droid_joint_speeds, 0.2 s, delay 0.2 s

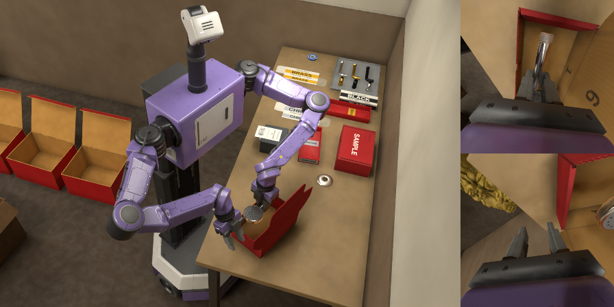R joints 90 61 62 137 -113 -82 114, 401 -186 121, 40 -1 -91, 3 100 0, 40. L joints 82 22 80 110 -73 -96 27, 377 0 127, 0 0 -100, 100 -4 0, 21. Torso joints 827. Base. Camera 871 -800 1440, -43 52 -74, 75 66 2

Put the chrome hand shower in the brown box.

[0.01, 0.01, 0.00, 0.01, 0.01, 0.00, -0.01, 0.57, -0.37, -0.07, -0.11, -0.25, -0.46, 0.21, -0.14, 0.90, -0.003, 0.000, 0.000, 0.00]
